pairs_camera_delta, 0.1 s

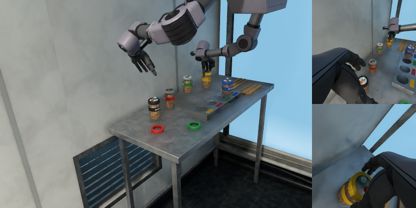R 351 -222 1911, 7 92 39, 48 -37 79, 79, tips 15 0 124, 25 93 125, 5 94 125, -11 40 65, -27 38 59. L -15 -163 1309, 55 73 42, 16 40 -90, 86, tips 16 3 124, 25 -97 126, 5 -97 126, -15 -97 122, -38 -96 106. Base. Camera 687, -7 -92 -39

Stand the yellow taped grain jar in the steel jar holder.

R: position x=+0 y=-1 z=+0 rotation rx=-1.5 ry=-25.9 rz=-10.7 grip=-1 thumb thumb_x=+0 thumb_y=+0 thumb_z=+0 index index_x=+0 index_y=+0 index_z=+0 middle middle_x=+0 middle_y=-1 middle_z=+1 ring ring_x=+0 ring_y=+0 ring_z=+0 little little_x=+0 little_y=+0 little_z=+1 | L: position x=+0 y=+0 z=+0 grip=+1 thumb thumb_x=+0 thumb_y=+0 thumb_z=+0 index index_x=+0 index_y=-1 index_z=+0 middle middle_x=+0 middle_y=+0 middle_z=+0 ring ring_x=+0 ring_y=+0 ring_z=+0 little little_x=+0 little_y=+1 little_z=+0 | base forward=+0 left=+0 turn_left=+0.0
